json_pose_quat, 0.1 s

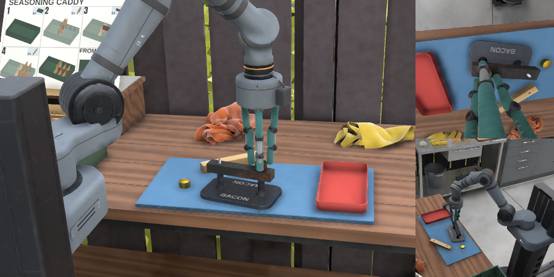R 444 -325 106, 0 0 -100, -62 79 0, 34. Camera -795 -570 674, 89 26 -37, 26 -96 -5
{"arm": {"position": [0.444, -0.325, 0.106], "rotation": [0.002, 0.328, -0.945, -0.001], "gripper": 0.034}}

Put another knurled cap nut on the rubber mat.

{"arm": {"rotation": [0.002, 0.089, -0.996, -0.002]}}
